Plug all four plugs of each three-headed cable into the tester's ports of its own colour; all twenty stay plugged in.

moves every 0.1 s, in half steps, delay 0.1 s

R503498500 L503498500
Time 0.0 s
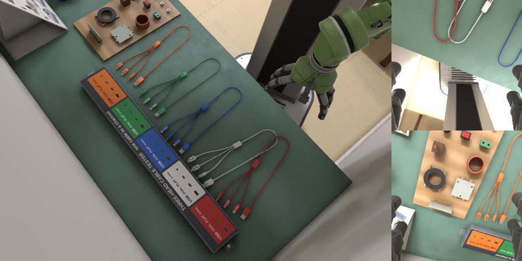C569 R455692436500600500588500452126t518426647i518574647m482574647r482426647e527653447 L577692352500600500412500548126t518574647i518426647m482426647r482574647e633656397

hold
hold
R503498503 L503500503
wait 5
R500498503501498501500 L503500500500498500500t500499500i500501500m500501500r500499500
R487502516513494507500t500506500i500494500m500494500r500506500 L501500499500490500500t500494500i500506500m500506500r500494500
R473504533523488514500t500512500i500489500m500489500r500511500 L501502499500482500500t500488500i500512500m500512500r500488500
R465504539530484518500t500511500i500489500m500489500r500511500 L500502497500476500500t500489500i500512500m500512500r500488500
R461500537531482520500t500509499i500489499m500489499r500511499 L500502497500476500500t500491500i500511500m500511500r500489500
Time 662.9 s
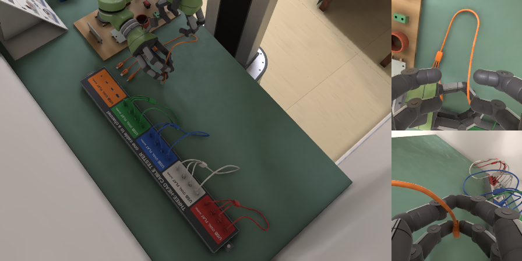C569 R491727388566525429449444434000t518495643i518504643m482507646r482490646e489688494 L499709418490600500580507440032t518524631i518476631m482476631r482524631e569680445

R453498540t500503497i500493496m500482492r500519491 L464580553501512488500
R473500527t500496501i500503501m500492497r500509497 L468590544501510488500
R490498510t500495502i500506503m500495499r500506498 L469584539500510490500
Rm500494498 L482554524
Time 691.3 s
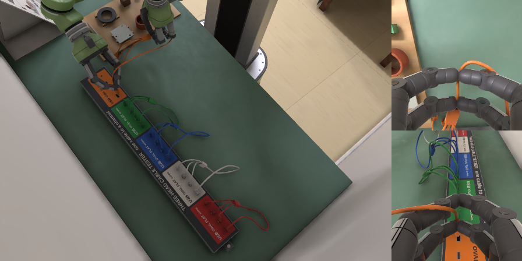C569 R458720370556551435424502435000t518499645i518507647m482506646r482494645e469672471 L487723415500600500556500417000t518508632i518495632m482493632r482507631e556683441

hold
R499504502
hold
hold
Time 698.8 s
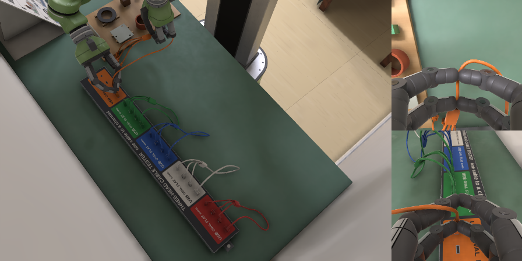C569 R457726370551551431420500441000t518499645i518507647m482506646r482494645e470675472 L487723416500600500556500417000t518508632i518495632m482493632r482507631e556683441

hold
R513522502
hold
hold
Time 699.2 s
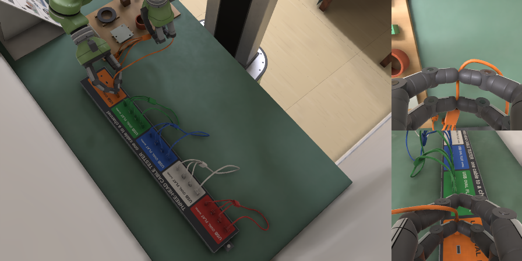C569 R457726370551551431420500441000t518499645i518507647m482506646r482494645e470675472 L487723416500600500556500417000t518508632i518495632m482493632r482507631e556683441

hold
R509516501
R506508502
R503504502
R502498501
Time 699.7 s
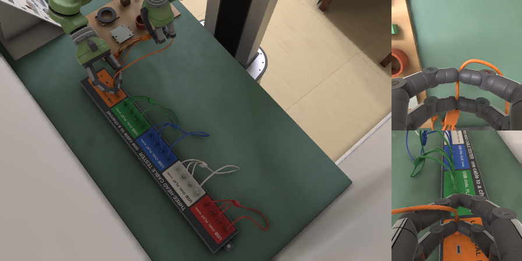C569 R457726370552551431420501440000t518499645i518507647m482506646r482494645e470675472 L486723415500600500556500417000t518508632i518495632m482493632r482507631e556683441

hold
hold
Rt500527479i500453459m500458465r500540468
Rt500496497i500486489m500492493r500505494
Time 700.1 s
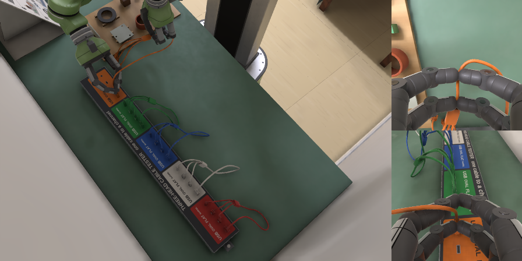C569 R457726370552551432420501440000t518498645i518507647m482506646r482494645e470675473 L487723415500600500556500417000t518508632i518495632m482493632r482507631e556683441

Rt500471503i500519503m500512498r500488498
Rt500470502
Rt500466502i500524506m500513499r500487499
Rt500478499i500522502m500519502r500481502
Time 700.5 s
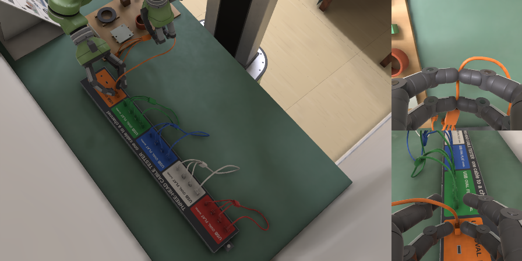C569 R457726370552551432420502440040t518467648i518522650m482515643r482484643e470675473 L487723415500600500556500417000t518508632i518495632m482493632r482507631e556683441

Ri500520500m500514503r500487503
Ri500520498m500509503r500492503
Ri500519497r500498502
Ri500518496
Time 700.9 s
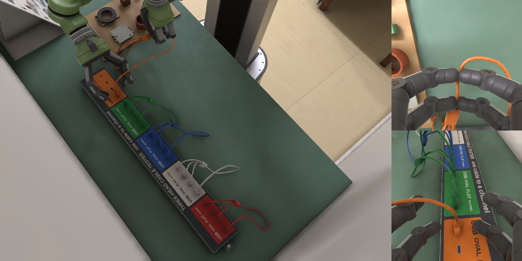C569 R457726370552551432420502440075t518454647i518545649m482528646r482472646e470675473 L487723415500600500556500417000t518508632i518495632m482493632r482507631e556683441

Rr500501501
hold
R499496504 L500492500499500502500
R489486519i500501500 L493462492494500508500
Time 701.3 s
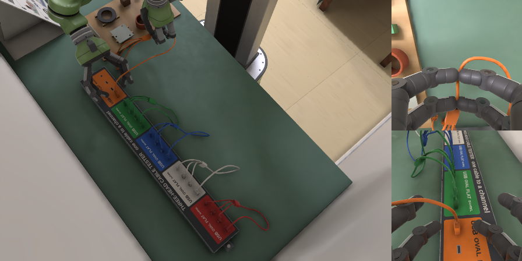C569 R457726370552551432420502440087t518454647i518557646m482528646r482472647e470675473 L486722415500600500556500417000t518508632i518495632m482493632r482507631e556683441

R477474535 L485430484488502516500
R466462550 L473422466489506519500
R461456556 L465436447491512516500
R456456560 L458460425493520510500
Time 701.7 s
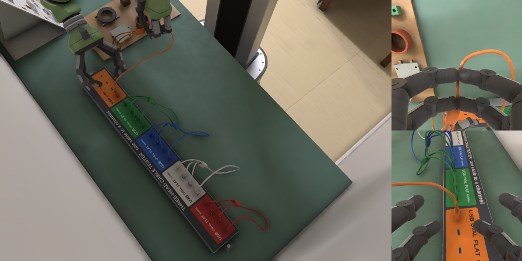C569 R450719379552551431420501441088t518454647i518558646m482528646r482472647e470674478 L481709408488599494552501415000t518508632i518495632m482494632r482507631e553679439

R453460557500500500500 L455484413496524505500
R442472549498506499500 L455500413499522502500i500513491m500513492r500487492
R431486536494512498500 L456504418500520500500t500490493i500515490m500515490r500486491
R425508517492518497500 L459506428499518502500t500489492i500517488m500517489r500484489
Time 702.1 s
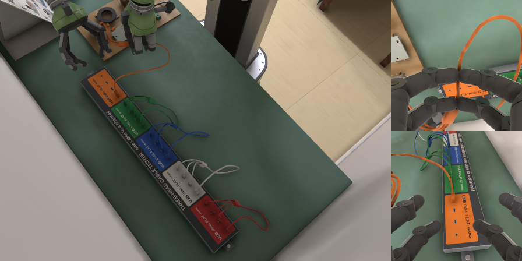C569 R438713389549550428417501444087t518454647i518558646m482528646r482472647e467673483 L471707391486599495538501407000t518508632i518495632m482494632r482507631e542675429

R423524503491522496500 L459508430499516502500t500488491i500519486m500519487r500482487
R424534496491526496500 L460508433499516502500t500486490i500520485m500520485r500480486
R429534492491526499500 L462508437499514502500t500485489i500522483m500522484r500479484
R455522494494518501500 L477504461499508502500
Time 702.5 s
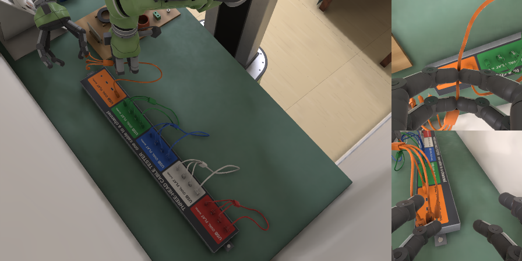C569 R422719388538543418409500458088t518454647i518558646m482528646r482472647e460674482 L463709376486599497527501404000t518508632i518495632m482494631r482507631e533670420

R484508498 L492502487499504502500
Lt500487490i500520485m500520486r500481486
L505498504t500491494i500515491m500514491r500486492
R504498501500500500500 Lt500492495i500512492m500512493r500489493
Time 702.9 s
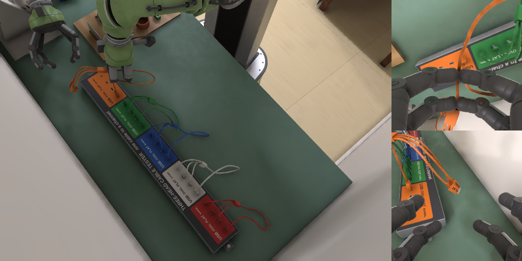C569 R419720388535543416408499461088t518454647i518558646m482528646r482472647e460674482 L461709375485599497525500403000t518508632i518495632m482494631r482507631e532670418

hold
hold
hold
hold
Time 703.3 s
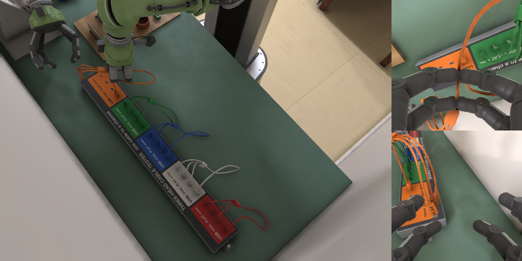C569 R419721388535543416408500461088t518454647i518558646m482528646r482472647e460674482 L461710374485599497525500403000t518508632i518495632m482494632r482507631e532670418

hold
hold
hold
hold
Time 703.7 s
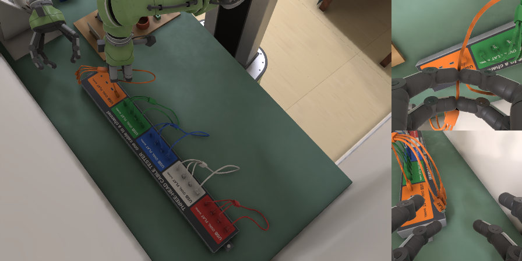C569 R419720388535543416408500461088t518454647i518558646m482528646r482472647e460674482 L461710375485599496525500403000t518508632i518495632m482494632r482507632e532670418

hold
hold
hold
hold
